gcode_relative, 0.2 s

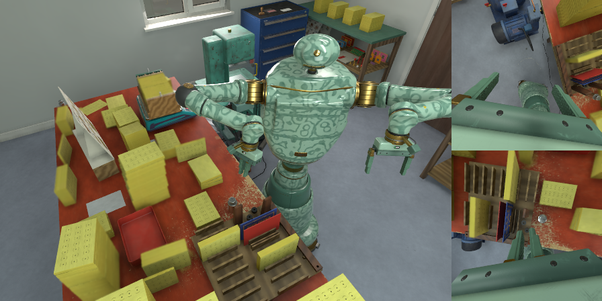R 377 -260 329, 19 -14 -97, -59 -81 1, 13. L 409 248 411, 24 0 -97, 1 -100 1, 110. Base. Camera 1134 -216 1156, -73 -11 -68, -11 99 -4

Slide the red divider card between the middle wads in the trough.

M100 (base) 10.6 24.2 3.3
